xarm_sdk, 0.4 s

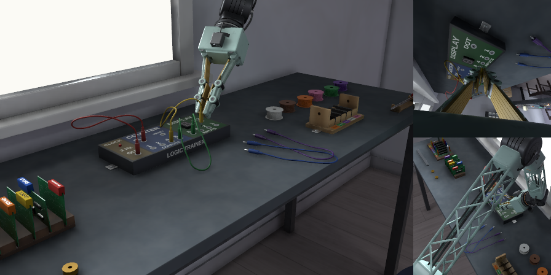R 504 -652 93, 64 23 -73, -34 94 0, 9. Camera 1311 154 466, -66 -65 -37, -70 71 -1
arm.set_servo_cartesian([504.4, -652.4, 92.9, 179.8, 42.8, -160.4])
arm.set_gripper_position(45)

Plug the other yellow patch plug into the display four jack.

arm.set_servo_cartesian([504.3, -652.4, 87.0, 179.8, 42.8, -160.4])
arm.set_gripper_position(1)
